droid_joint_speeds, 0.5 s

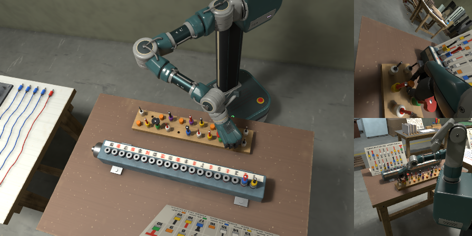R joints 87 94 -96 117 70 -48 26, 460 -379 825, 0 -1 -100, 100 8 0, 8, tips 15 30 124, 15 61 126, 6 44 74, -10 40 66, -22 39 60. Torso joints 571. Base. Camera 808 -673 1874, -47 13 -87, 49 86 -13

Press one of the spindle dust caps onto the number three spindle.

[0.04, 0.01, 0.08, 0.01, 0.08, -0.10, -0.05, 1.00, 0.004, 0.035, -0.015, 0.007, -0.034, -0.019, 0.000, 0.000, -0.009, 0.000, 0.000, -0.009, 0.001, 0.000, -0.007, 0.000, 0.000, 0.000, 0.000]
